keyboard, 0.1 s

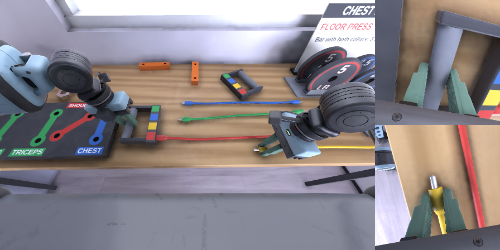R 246 378 152, -25 97 0, -2 -1 100, 16. L -205 367 244, 20 98 1, 98 -20 1, 26. Base. Head 0 57. Camera 393, 0 84 54, 100 0 0

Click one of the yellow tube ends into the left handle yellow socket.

R> a1 r10 x16 L> x26
